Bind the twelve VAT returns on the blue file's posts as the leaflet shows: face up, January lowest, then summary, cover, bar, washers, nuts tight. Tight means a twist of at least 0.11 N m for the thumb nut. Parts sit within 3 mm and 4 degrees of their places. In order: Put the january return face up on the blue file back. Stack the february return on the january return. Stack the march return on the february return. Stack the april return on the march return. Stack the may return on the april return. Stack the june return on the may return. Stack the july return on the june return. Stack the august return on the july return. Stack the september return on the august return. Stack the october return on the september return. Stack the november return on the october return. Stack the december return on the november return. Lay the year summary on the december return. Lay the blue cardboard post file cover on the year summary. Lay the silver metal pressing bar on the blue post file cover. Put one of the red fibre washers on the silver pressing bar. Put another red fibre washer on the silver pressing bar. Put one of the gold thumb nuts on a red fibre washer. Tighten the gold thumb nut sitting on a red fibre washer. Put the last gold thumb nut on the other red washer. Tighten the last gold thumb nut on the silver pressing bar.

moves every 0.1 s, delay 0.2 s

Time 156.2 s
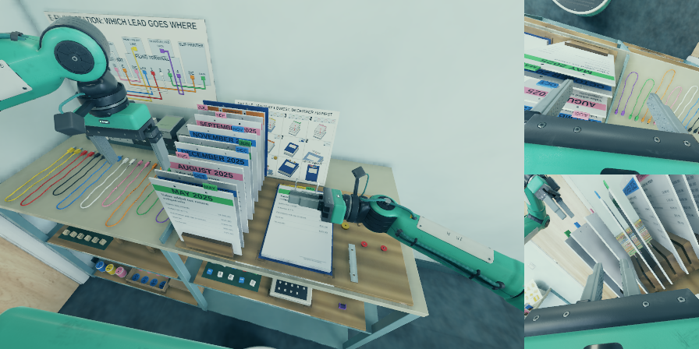C545 R515611337403501525523543588020e640608264 L434580334500600501401500515110e354544291

R463479473517499496500
R464482477517500496500
R465487485515500496500
R470492493512499497500
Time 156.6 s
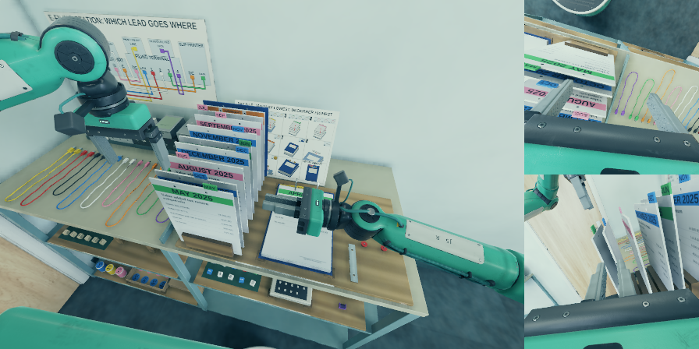C545 R498602326403500524523516596016e637604273 L434580334500600501401500514110e354544291

R479496499508499498500
R489499501504500499500
hold
R501499498
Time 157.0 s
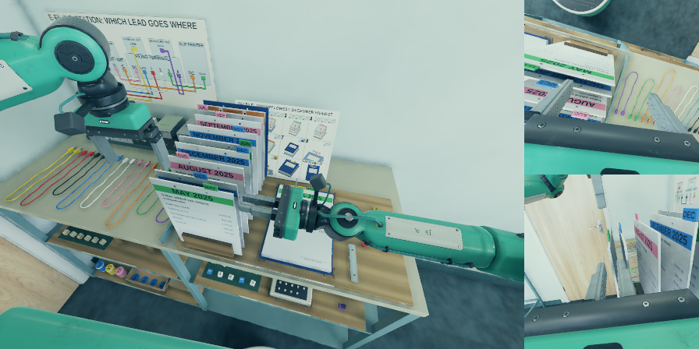C545 R487600324403500523523500597016e630597286 L434580334500600501401500514110e354544290

hold
hold
R496499500
R491499501
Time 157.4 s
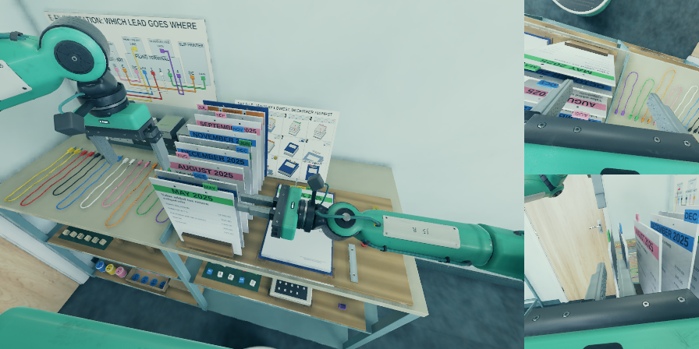C545 R487600324403500523523500597016e629596287 L434580334500600501401500515110e354544291

R485499503
R482499504
R484499503
R489498501
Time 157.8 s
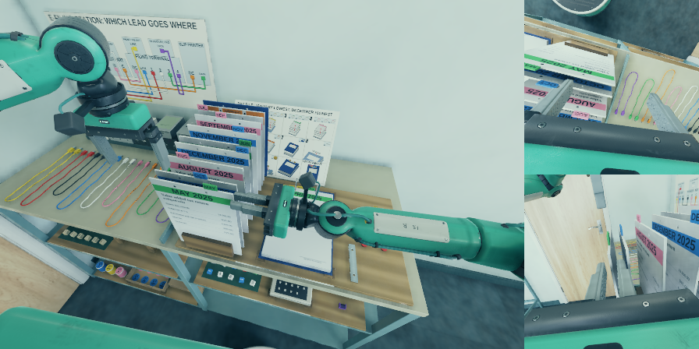C545 R482600325403500523523500597016e626595291 L434580334500600501401500514110e354544291

R495499499
hold
hold
R501498499500500500484
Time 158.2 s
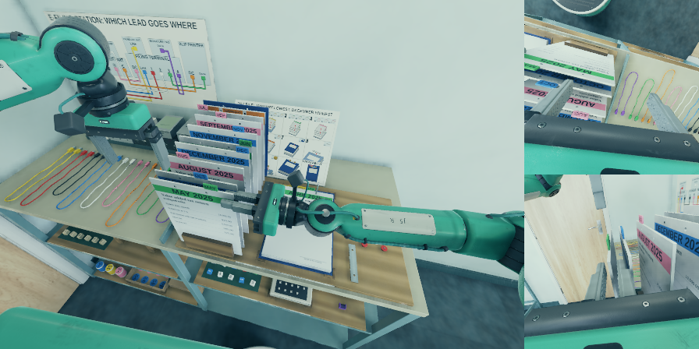C545 R478600326403500523523500597016e622594296 L434580334500600501401500514110e354544290

hold
hold
hold
R502498498
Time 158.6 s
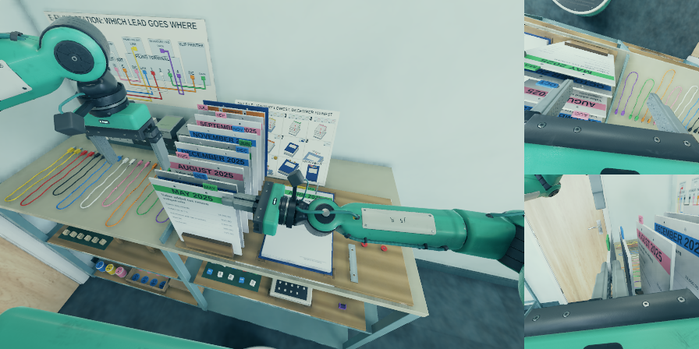C545 R478600326403500523523500597004e621593296 L434580334500600501401500515110e354544291

R505492497
R511485496
R526480493
R541481488
R552486486
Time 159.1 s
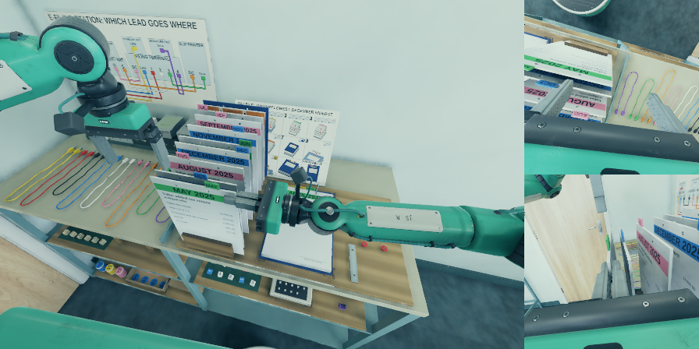C545 R480597325403501523523500597004e624589295 L434580334500600501401500514110e354544290

R555493485
R555498485
R554499486e528524433
R554500486e525516433
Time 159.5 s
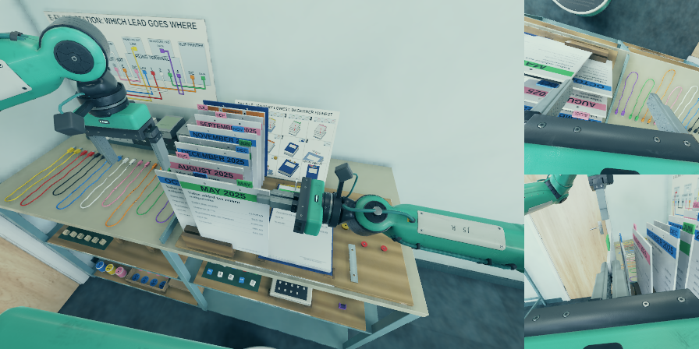C545 R500591321403501523523500597004e641590277 L434580333500600501401500515110e353544291

R554499487e520508437
R551499494498501502500e515501447
R545499504494501503500e510495464
R534498521489500504500
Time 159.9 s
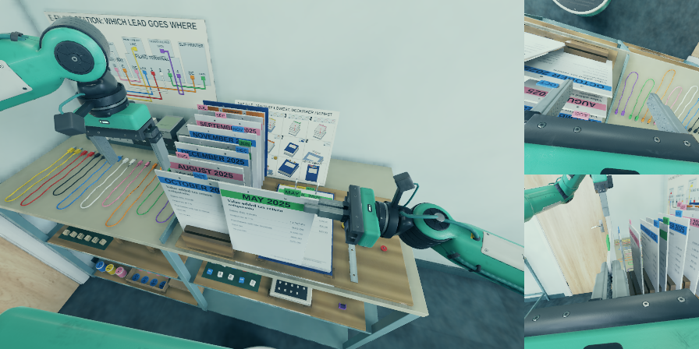C545 R524592315403501523523500597004e652595249 L434580334500600501401500514110e353544291

R524497536484500505500
R519498543482501505500
R518501542482501505500
R518504540482501505500
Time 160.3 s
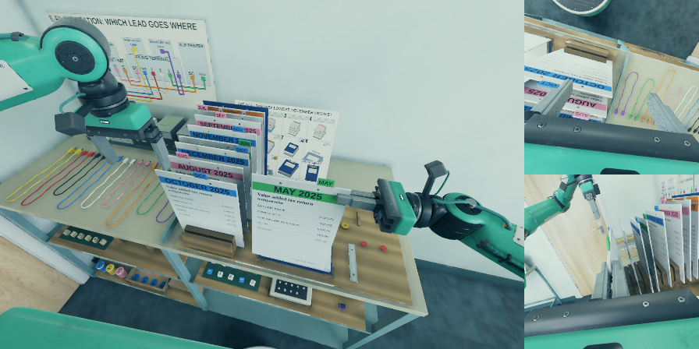C545 R539591324403501523523517596004e655592243 L434580334500600501401500514110e353544291

R518507538482502505500
R517509537482502505500
R516512536481501505500
R514515535481501505500e490502524
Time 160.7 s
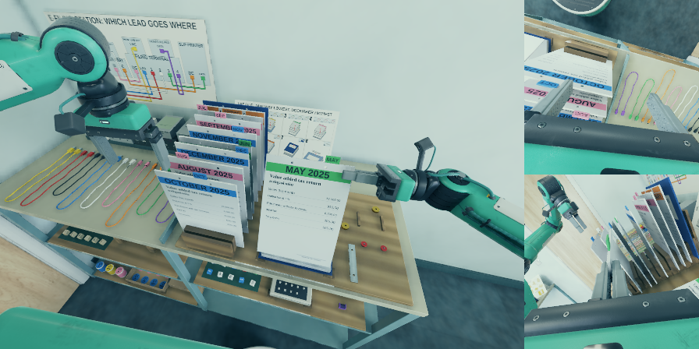C545 R547593341403502523522545587004e652593252 L434580334500600501401500515110e353544291

R512518533482501505500e489503523
R510521531482501505500e488504523
R508523528482501505500e487506522
R507524526481501505500e486508521
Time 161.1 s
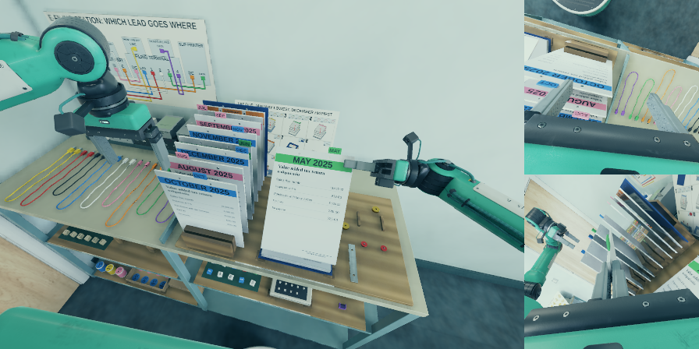C545 R554600357403502524518569570004e648594261 L434580334500600501401500515110e353544290

R506526524481501504500
R505529521481501504500
R505530518481501505500
R505532515481501505500
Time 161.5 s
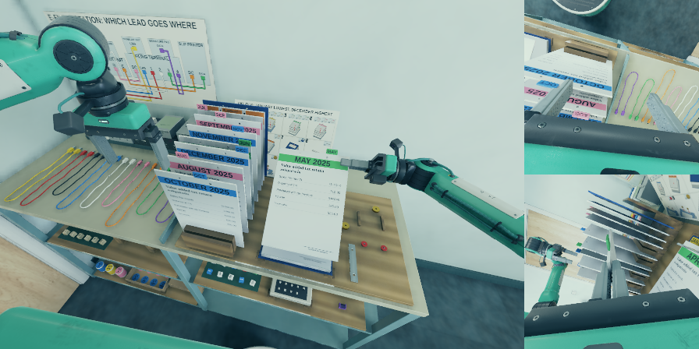C545 R557612369403503523514587547004e642596270 L434579333500600501401500514110e353544290

R504532512482501505500
R502533508482501505500
R502533506481501504500
R502533503481501504500
